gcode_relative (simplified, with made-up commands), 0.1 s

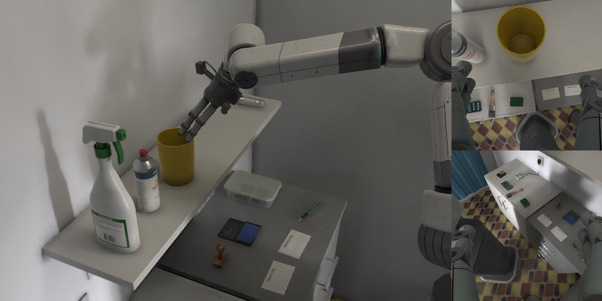R 430 -71 256, -10 80 -60, 99 12 -1, 126, tips 0 -75 146, 12 74 147, -12 74 147. L 509 572 196, 39 26 -88, 55 -83 0, 126, tips 0 76 146, 12 -74 146, -12 -74 146. Camera -444 863 753, 79 -28 -54, -34 -94 -1

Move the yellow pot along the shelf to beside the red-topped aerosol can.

M2
